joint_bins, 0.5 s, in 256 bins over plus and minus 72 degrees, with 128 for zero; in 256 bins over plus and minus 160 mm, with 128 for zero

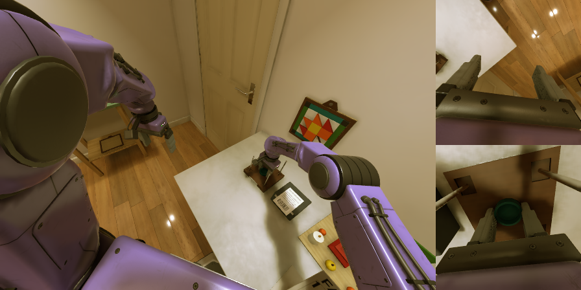R joints 102 -14 7 53 9 -56 72, 609 -90 38, 1 -1 -100, 62 78 0, 46. L joints 170 -19 -24 121 44 -70 -16, 400 330 329, 0 0 -100, 0 100 0, 94. Torso joints 799. Base. Camera 125 24 715, 65 20 -74, 30 -95 0

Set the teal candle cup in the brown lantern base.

128 128 128 128 128 128 128 169 128 128 128 128 128 128 128 255 128 128 128 128
